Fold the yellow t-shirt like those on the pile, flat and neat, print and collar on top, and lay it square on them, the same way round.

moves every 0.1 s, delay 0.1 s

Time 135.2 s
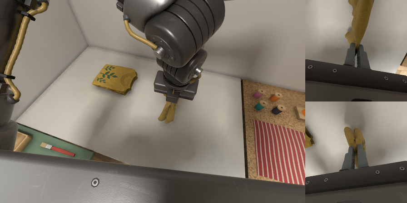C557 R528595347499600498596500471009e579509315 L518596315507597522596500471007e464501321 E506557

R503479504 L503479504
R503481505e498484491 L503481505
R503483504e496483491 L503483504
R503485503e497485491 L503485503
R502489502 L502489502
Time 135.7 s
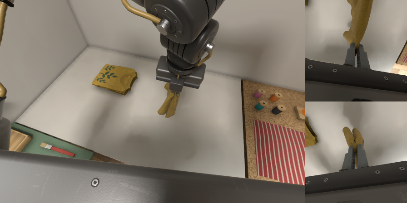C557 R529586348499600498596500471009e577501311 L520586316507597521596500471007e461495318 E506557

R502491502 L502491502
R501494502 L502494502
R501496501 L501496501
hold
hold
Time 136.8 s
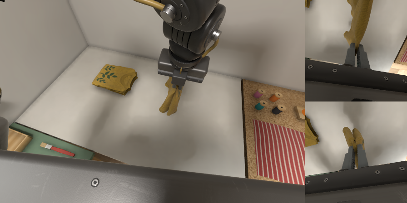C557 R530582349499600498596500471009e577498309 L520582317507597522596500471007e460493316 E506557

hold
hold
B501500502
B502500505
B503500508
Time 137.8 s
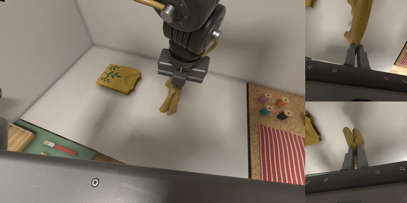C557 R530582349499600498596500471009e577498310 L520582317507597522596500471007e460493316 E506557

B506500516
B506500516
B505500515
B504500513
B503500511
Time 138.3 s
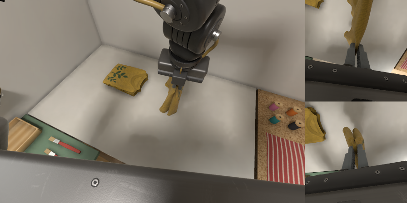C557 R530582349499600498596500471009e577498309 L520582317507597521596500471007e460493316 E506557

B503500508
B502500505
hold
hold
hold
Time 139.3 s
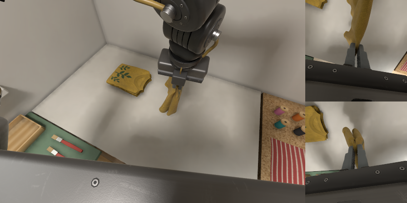C557 R530582349499600498596500471009e577498309 L520582317507597521596500471007e460493316 E506557

hold
hold
hold
hold
hold
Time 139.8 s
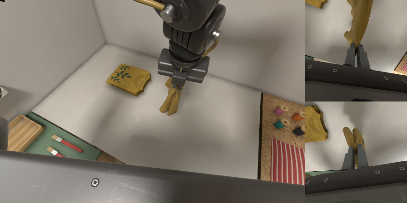C557 R530582349499600498596500471009e577498309 L520582317507597522596500471007e460493316 E506557

hold
hold
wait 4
B500500503
B500500506
B500500507
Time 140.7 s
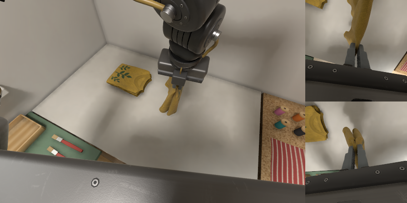C557 R530582349499600498596500471009e577498309 L520582317507597522596500471007e460493316 E506557

hold
hold
hold
hold
hold
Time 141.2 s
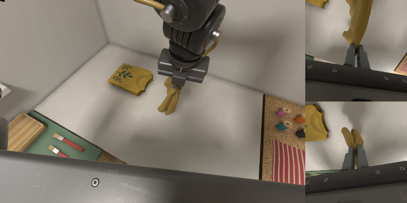C557 R530582349499600498596500471009e577498309 L520582317507597522596500471007e460493316 E506557

hold
hold
hold
hold
hold
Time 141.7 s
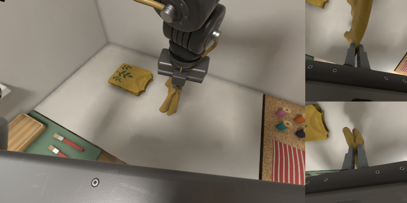C557 R530582349499600498596500471009e577498309 L520582317507597522596500471007e460493316 E506557

hold
hold
hold
hold
hold
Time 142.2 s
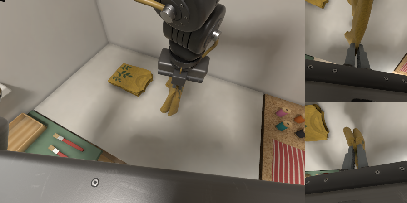C557 R530582349499600498596500471009e577498309 L520582317507597522596500471007e460493316 E506557

hold
hold
hold
hold
hold
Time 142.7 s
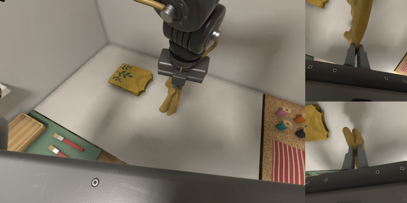C557 R530582349499600498596500471009e577498309 L520582317507597522596500471007e460493316 E506557

hold
B492500500
B480500500
B474500500
B479500500
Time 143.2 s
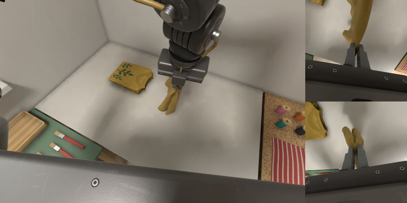C558 R530583349499600497596500471009e577498309 L520582317506598521596500471007e460493316 E506557

hold
B499500501
B502500503
B501500506
B500500509
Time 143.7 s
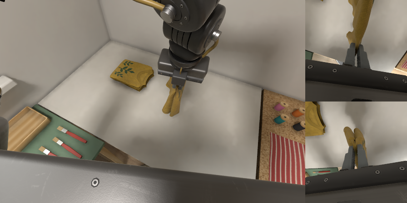C558 R530583349499600497596500471009e577498308 L520582317506598521596500471007e460493314 E506557

B499500511
B499500512
B500500513
B501500515
B501500516
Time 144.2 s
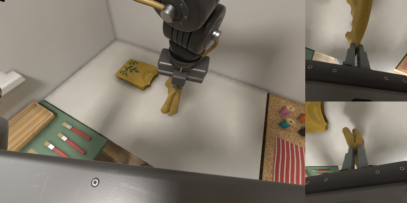C557 R530582349499600498596500471009e577498309 L520582317507597522596500471007e460493316 E506557

B500500516
B499500517
B500500517
B500500517
B500500517
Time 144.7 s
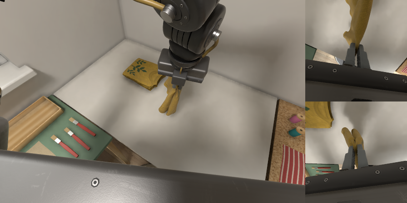C557 R530582349499600498596500471009e577498309 L520582317507597522596500471007e461493317 E506557

B500500516
B500500515
B500500514
B500500512
B500500510
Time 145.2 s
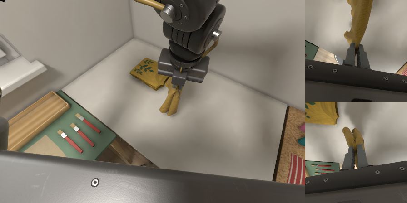C557 R530582349499600498596500471009e577498309 L520582317507597522596500471007e460493316 E506557

B500500509
B500500507
B500500505
hold
hold
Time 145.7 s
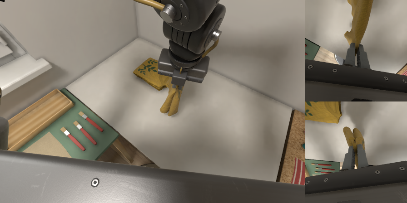C557 R530582349499600498596500471009e577498309 L520582317507597522596500471007e460493316 E506557

hold
hold
hold
hold
hold
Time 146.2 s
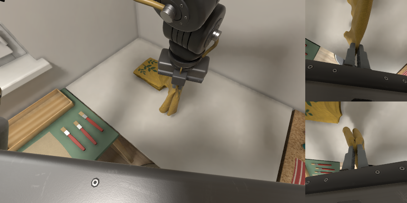C557 R530582349499600498596500471009e577498309 L520582317507597522596500471007e460493316 E506557

hold
hold
hold
hold
hold
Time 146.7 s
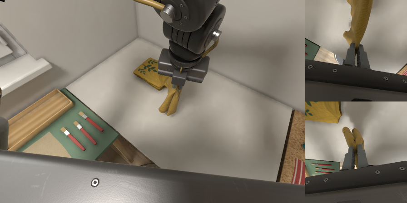C557 R530582349499600498596500471009e577498309 L520582317507597522596500471007e460493316 E506557

hold
hold
hold
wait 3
B496500500
B485500500
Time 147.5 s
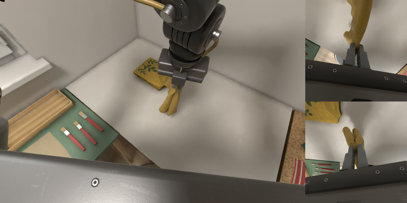C557 R530582349499600498596500471009e577498309 L520582317507597522596500471007e460493316 E506557

B470500500
B458500500
B453500500
B459500500
B472500500
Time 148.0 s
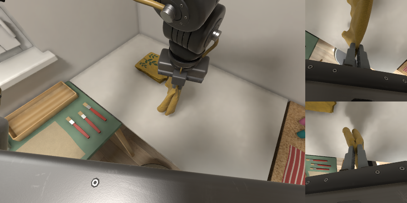C557 R530582349499600498596500471009e577498310 L520582317507597521596500471007e460493316 E506557

B489500502
B500500513
B502500530
R498500500 B500500547
R495497496 L496498496 B500500555
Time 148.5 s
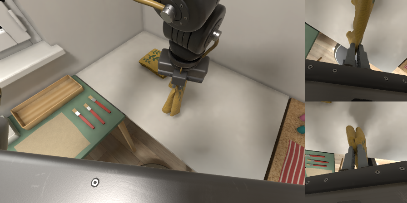C558 R530583349499600498596500471009e576498308 L520582317506598521596500471007e459493315 E506557

B500500553
B500500541
B500500524
B504500507
R504499498 L503499498 B516500499
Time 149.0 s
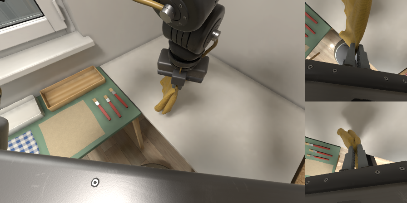C557 R530582349500600498596500471009e577498309 L520582317507597521596499471007e460493316 E506557

B532500498
R500502505 B545500499
B551500500
B550500500
B542500500
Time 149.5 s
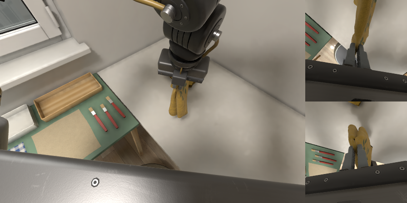C557 R530582349499600498596500471009e577498309 L520582317507597521596500471007e460493315 E506557

B528500500
B512500500
hold
hold
hold
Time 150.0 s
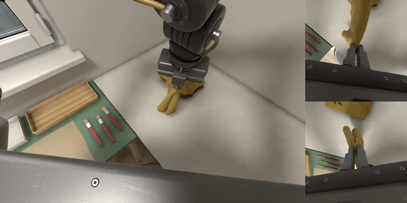C557 R530582349499600498596500471009e577498309 L520582317507597521596500471007e460493316 E506557

hold
hold
hold
hold
hold
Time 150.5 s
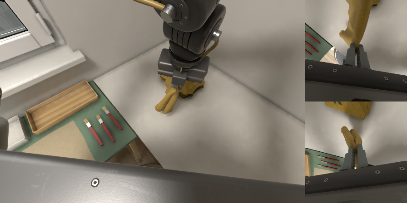C557 R530582349499600498596500471009e577498309 L520582317507597521596500471007e460493316 E506557

hold
hold
hold
hold
hold
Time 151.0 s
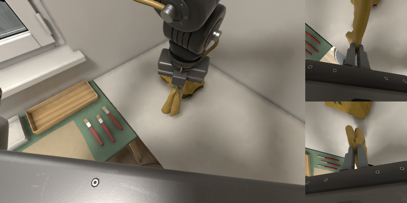C557 R530582349499600498596500471009e577498309 L520582317507597521596500471007e460493316 E506557

hold
hold
hold
hold
hold
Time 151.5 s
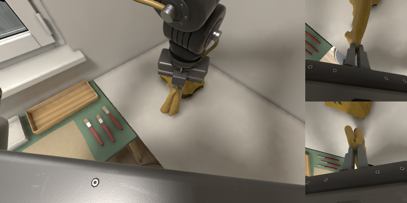C557 R530582349499600498596500471009e577498309 L520582317507597521596500471007e460493316 E506557

hold
hold
hold
hold
hold
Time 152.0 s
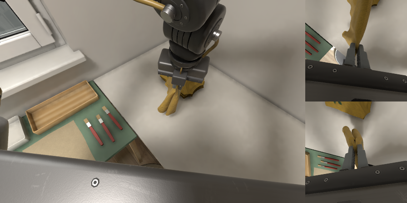C557 R530582349499600498596500471009e577498309 L520582317507597522596500471007e460493316 E506557

hold
hold
hold
hold
hold
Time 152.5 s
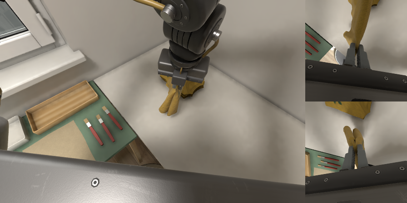C557 R530582349499600498596500471009e577498309 L520582317507597522596500471007e460493316 E506557

hold
hold
hold
hold
R501500500 L501500500
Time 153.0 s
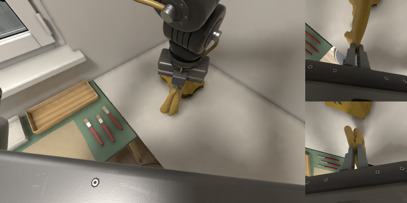C557 R530582349499600498596500471009e577498309 L520582317507597522596500471007e460493316 E506557

R502500500 L502500501
R505500501500501500500 L503500502500501500500
R508500502500502500500 L505500503500502500500
R511500503501503500500 L507500504501503500500
R513500503501503500500 L509500505501503500500
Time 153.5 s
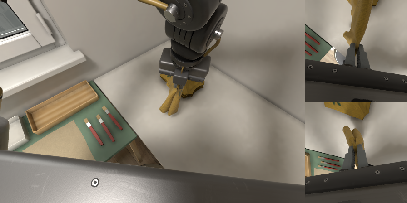C557 R532582350499600498595500469009e578498309 L522582318507597521595500470007e461493316 E506557

R516499503501504499500 L511500505501504499500
R518499504500504499500 L513499506501504499500
R520500506501505500500 L514500508501505499500
R521500506501506500500 L515500509501506500500
R525500506501506499500 L517500510501507500500
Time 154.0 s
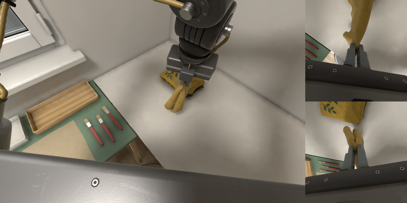C557 R540582352500600499593500463009e584499309 L527582321509597522593500463007e464494316 E506557

R526500507501507499500 L519499511501507499500
R527500507501507499500 L519500511501507499500
R527500507501508499500 L519500511502508499500
R527500507502508499500 L519500511502508499500
R526500507502508499500 L519500511502508499500
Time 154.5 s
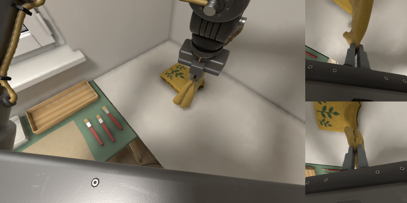C557 R553582355501600501588499452009e591500307 L537582326513597523588500452007e469497315 E506557

R525500507502508499500 L518500511501508499500
R524500507501507499500 L517500511501508499500
R524500507501507499500e510499495 L517500512501507499500
R525500507502507499500 L518500512502506499500
R525500507502507498500 L519501511502506499500
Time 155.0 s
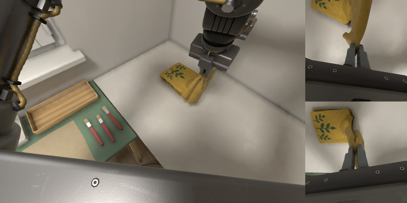C557 R566582359503600503580500440009e597501305 L546582332517596522580500440007e474499314 E506557

R525501506502506498500 L519501511502507499500
R522502506502506498500 L517502511501507498500
R520502506502506499500 L514502511501506498500
R517503505502507499500 L511502510501506499500
R514503504502506498500 L509503509502506499500
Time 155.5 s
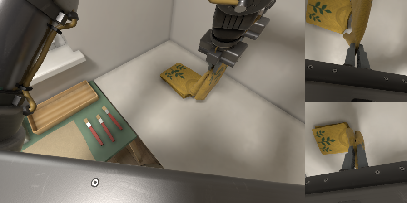C557 R578583362506600506573500432009e602502304 L555583338521595522573500432007e480502314 E506557

R509505503501505499500 L507505507501505499500
R505507503500503499500 L503507506501503499500
R503510504500502500500 L501510506500502499500
R501513505 L500513506
R500514506500501500500 L499514507500501500500
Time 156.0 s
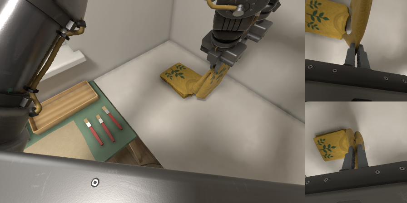C557 R582586364508599507568500427009e603504305 L558586342524594522568500426007e481505315 E506557

R498513507 L498513507
R495512508 L495512508
R492511510501501500500 L492511510
R489510511 L489509511
R488508512 L488508512
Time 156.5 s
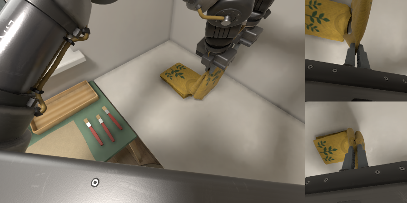C557 R581593368508599507567500426009e601509309 L556593346524595522567500426007e480510318 E506557

R488507513 L488507512
R488507513 L488506513
R488505514 L488506513
R488505513 L488505513
R488503513 L488504513e492500504
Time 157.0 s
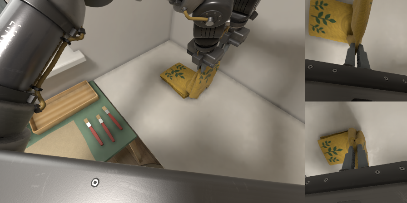C557 R575597375508599507567500426009e593513314 L550597352524594522567500426007e476512322 E506557

R489502512 L489502512
R490502511 L491501511
R492501509 L492501509
R493501508 L493501507
R495500506 L494500506
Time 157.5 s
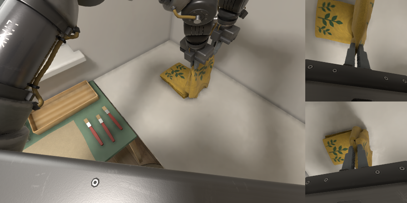C557 R570598381508599507567500426009e584516317 L545598358524595522567500426007e472513324 E506557

R496500504 L496500504
L498499502
L499499501
R500500500
L500500500
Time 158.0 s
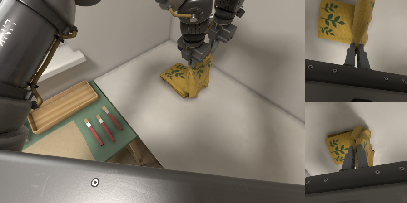C557 R568598383508599508567500426009e581517318 L543598360524594522567500426007e471513324 E506557

hold
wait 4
R499500501 L499500501
R497501502 L497502502
R495504503 L495504503501500500500
R493506505501500500500 L492506505
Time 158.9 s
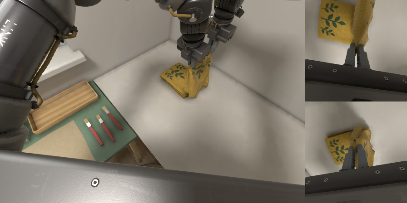C557 R568599383508599508567500426009e580518319 L543599361524594522567500426007e470513325 E506557

R491508507502500500500 L490508507501501501500
R489510509502501501500 L488510509502501501500
R487513511502501501500 L487512511502500501500
R485515512503500501500 L485514513502500501500
R485515513504500500500 L484516513502500501500
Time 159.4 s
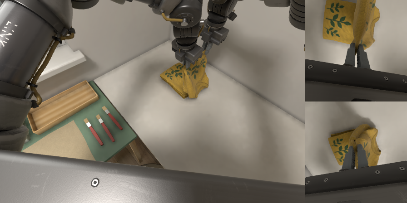C557 R563603387507599510566503425009e576522321 L538603365523594524567503425007e467515327 E506557

R486516513504501501500 L485517513503500501500
R487516512503501501500 L487517513503500502500
R488517512503501501500 L488516513504500502500
R490518512504500502500 L489517512504500502500
R490518512505500502500 L489518512504500502500
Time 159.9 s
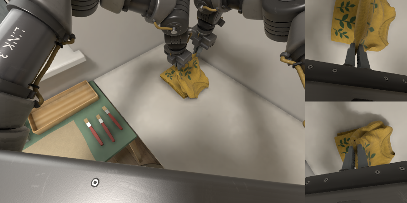C557 R556611393506599515566508425009e569530323 L531612371521593529566508426007e464520330 E506557

R491518512505500502500 L490518512504500502500
R491518512505501502500 L491518512505500502500
R491518512505501502500 L491517512505500501500
R491518511505500502500 L491518512504500501500e497518506
R491518511504500502500 L491518512504500502500e494523507
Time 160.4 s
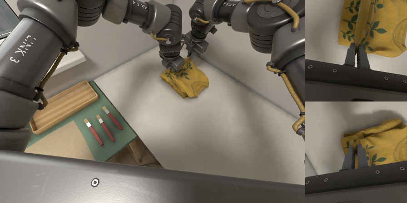C557 R551621399502597523565516425009e568538325 L526621378518592536566516427007e464526332 E506557

R492516512503500502500 L491517511504500502500e495523507
R492515511503500502500 L492515510503499502500e498517504
R493513510503500502500 L493513509503499502500e500513502
R494512508503500502500 L494512508e501512502
R496510507 L495510507502500502500e499512502
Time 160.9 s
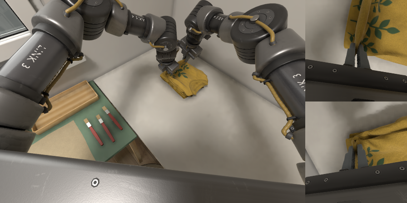C557 R547629405499596528564522427009e563547325 L522629383515590541566522428007e462536334 E506557

R497508506502500501500 L496508506e498512502
R496507505 L497506504501500501500e498511502
R497504503501500501500 L497504503
R498502502 L499502502501500500500
hold
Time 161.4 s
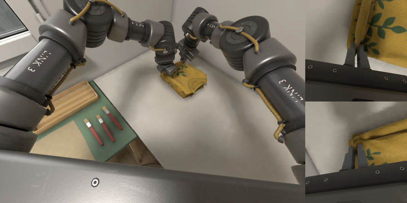C557 R545633407497595530564525427009e559552325 L520634386513590543566525429007e461541335 E506557

hold
hold
R499501501 L499501500
R499502501 L499502501
R498503502 L498503501
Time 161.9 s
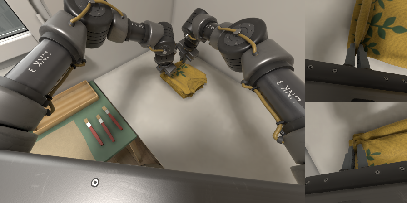C557 R545634408497595531564525427009e559553325 L519634386513589543566525429007e461542336 E506557

R498503502 L498503502
R498503502
L499501501
hold
hold
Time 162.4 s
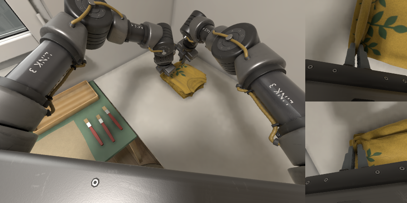C557 R544635409497595531564525427009e556555325 L519635387513589543566525429007e461543336 E506557

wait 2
R498500502501500501500 L499500502501499501500
R498500503502500501508 L498499503501499501510
R497499503502499501500 L497499503501500502500
R497498504502499502517 L497498503502500502518
R497498504 L497498503
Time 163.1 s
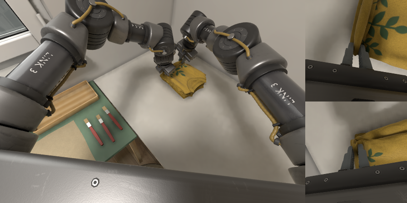C557 R544635409496595532564527428017e557555325 L518635388511589544566527430017e461543336 E506557

R498499503501500501508 L497498503502499501508
R497499503502500501500 L497498503
R498498503502500501508 L498499503502500501509
R498498503502500502500 L497498503502500502500
R497498503502500502509 L497498503502500502508e499502500
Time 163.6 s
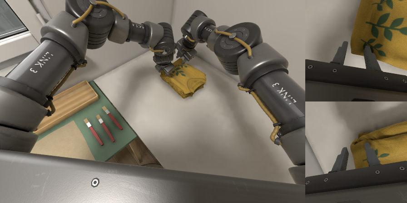C557 R542634411494594535563531429042e558555325 L517634390509588547566530431042e462542335 E506557

R497498503 L497498503
R497498503501500501500 L497499503501499501500
hold
R499500500
hold
